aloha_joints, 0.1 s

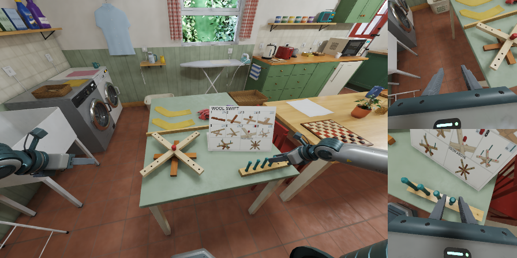R joints 86 94 -112 116 -108 35 11, 497 -529 90, 51 17 -85, 31 -95 0, 38. L joints 22 68 -14 134 -122 82 39, 544 390 221, 58 -9 -81, -14 -99 1, 56. Torso joints 727. Base. Head -10 40. Camera 137 -15 682, 75 -13 -65, -17 -98 0
[0.381, 1.193, -0.250, 2.345, -2.123, 1.432, 0.679, 0.44, 1.495, 1.635, -1.949, 2.020, -1.880, 0.606, 0.185, 0.30, 0.727, 0.000, 0.000, 0.000, -0.174, 0.699]

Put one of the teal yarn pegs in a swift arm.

[0.379, 1.194, -0.249, 2.346, -2.123, 1.431, 0.680, 0.44, 1.446, 1.603, -1.988, 1.990, -1.951, 0.523, 0.240, 0.30, 0.727, 0.000, 0.000, 0.000, -0.175, 0.698]
